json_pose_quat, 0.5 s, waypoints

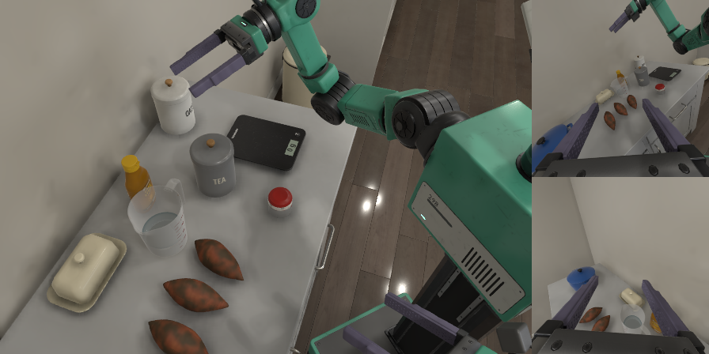R 434 -397 472, 94 12 -30, 7 -98 -18, 80. L 348 53 371, 31 -89 -33, -93 -22 -29, 80. Camera 559 168 920, -27 -56 -79, -90 43 0
{"right": {"position": [0.434, -0.397, 0.472], "rotation": [0.093, -0.807, 0.023, -0.582], "gripper": 0.080}, "left": {"position": [0.348, 0.053, 0.371], "rotation": [0.257, 0.585, -0.569, 0.517], "gripper": 0.080}}

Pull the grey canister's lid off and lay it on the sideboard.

{"right": {"position": [0.426, -0.416, 0.435], "rotation": [0.075, -0.836, 0.047, -0.542], "gripper": 0.046}}
